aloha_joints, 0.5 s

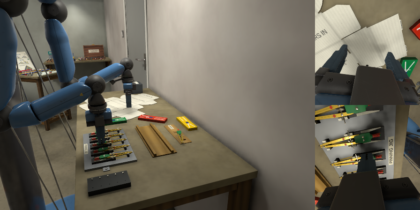R joints -20 -20 129 0 -109 98, 289 -141 42, 0 0 -100, -98 -20 0, 3. L joints 13 -2 116 0 -114 -13, 399 287 57, 0 0 -100, 0 -100 0, 94. Torso joints 686. Base. Camera 420 -941 441, 11 94 -31, 99 -13 -2
[0.218, -0.041, 2.029, 0.000, -1.988, -0.218, 1.00, -0.342, -0.355, 2.258, 0.003, -1.899, 1.712, 0.03, 0.686, 0.000, 0.000, 0.000]

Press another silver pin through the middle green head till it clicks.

[0.217, -0.040, 2.027, -0.001, -1.988, -0.218, 1.00, -0.342, -0.359, 2.233, 0.003, -1.871, 1.711, 0.00, 0.685, 0.000, 0.000, 0.000]
